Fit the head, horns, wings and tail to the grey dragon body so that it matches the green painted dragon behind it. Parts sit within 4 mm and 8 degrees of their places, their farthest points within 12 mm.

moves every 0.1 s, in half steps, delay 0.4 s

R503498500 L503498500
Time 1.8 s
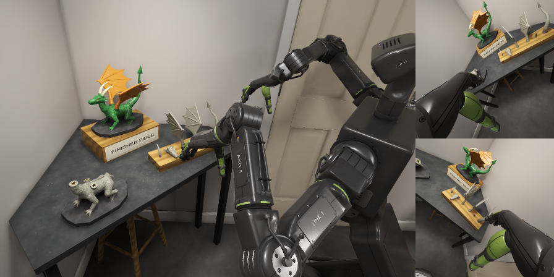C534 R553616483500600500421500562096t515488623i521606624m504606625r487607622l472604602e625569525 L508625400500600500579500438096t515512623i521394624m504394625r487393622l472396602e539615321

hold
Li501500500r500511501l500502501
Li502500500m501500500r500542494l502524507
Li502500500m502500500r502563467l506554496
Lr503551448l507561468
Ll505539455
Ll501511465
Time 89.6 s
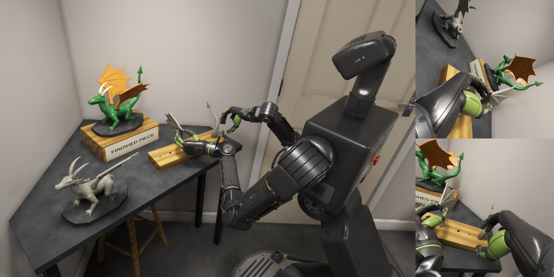C534 R530654504458590514455466582039t515519624i523574625m506574625r490540566l479539560e615670497 L484662498445489583583484553015t515468624i524438626m506438625r490459566l479461559e538676399

Lt500498499i500503499m500501499
Lt501491497i499504498m499504498r500500499l500500499
Lt502483494i498505497m499507497r500500497l500500498
Lt502481493i498507497m499508496l501500497
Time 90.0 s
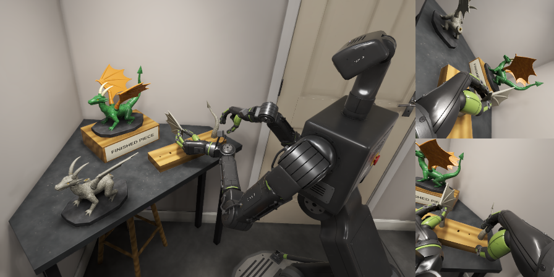C534 R530654504458590514455466582039t515519624i523574625m506574625r490540566l479539560e615670497 L484662498445489583583484553007t515465625i524444626m507443626r490459566l479461559e538676399

Lt502483494r500500497
Lr500500497l501499497
hold
Lr500500497l500500498
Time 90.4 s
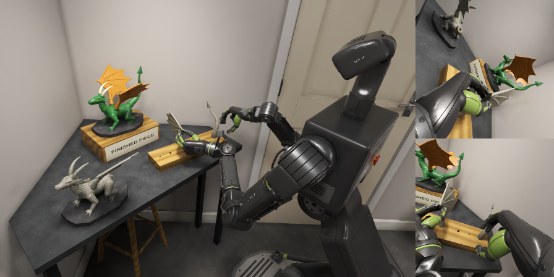C534 R530654504458590514455466582039t515519624i523574625m506574625r490540566l479539560e615670497 L484662498445489583583485553004t515463624i523446625m506443625r490459564l479461558e538676399

Ll500500498
Lr500499497l500500498
L501492499
L500484500
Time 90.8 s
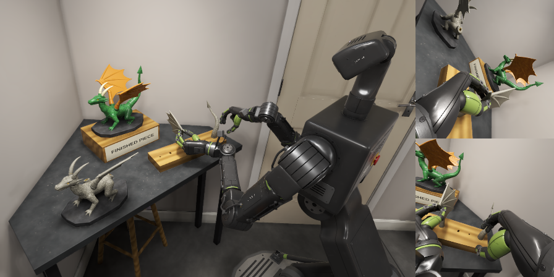C534 R530654504458590514455466582039t515519624i523574625m506574625r490540566l479539560e615670497 L484662498445489583583485553003t515463624i523446625m506444625r490459560l479460554e538676399

L500476500t501484494r499499498l500499499
L501470499
L501468499
L500464497e487494504
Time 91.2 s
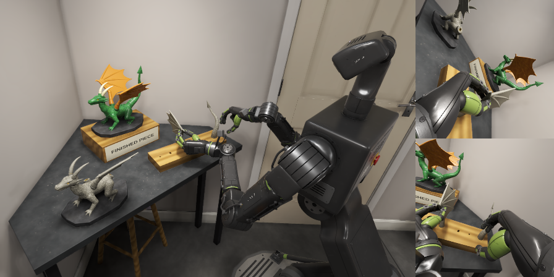C534 R530654504458590514455466582039t515519624i523574625m506574625r490540566l479539560e615670497 L484661498445489583583484553003t515463624i523446625m506444625r490459558l479460552e538676400

L495456494503504503500r500499499l500499499
L489446488507510505500
L483450481511520509500
L480462478515528514500
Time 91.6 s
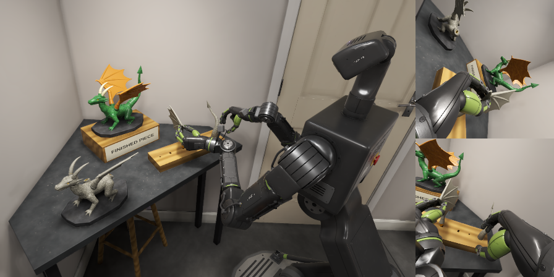C534 R530654504458590514455466582039t515519624i523574625m506574625r490540566l479539560e615670497 L484655498445489583583484553003t515462624i523446625m506444625r490458556l479459552e537675400

L479472476516530512500
L480474478515532511500
L481476479514534509500
L481474479514534509500
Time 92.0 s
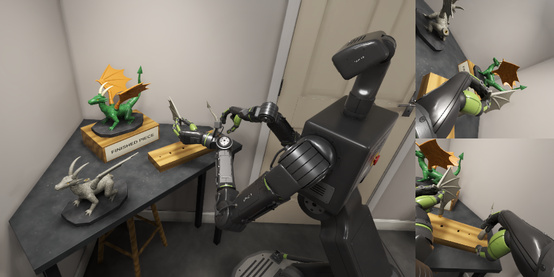C534 R530654504458590514455466582039t515519624i523574625m506574625r490540566l479539560e615670497 L480645495457480588590486541003t515462624i523446625m506443625r490457556l478459551e530674393

L481472479512536508500e461470444
L480470478510536505500
L482466476507536502500
L486466478506536500500
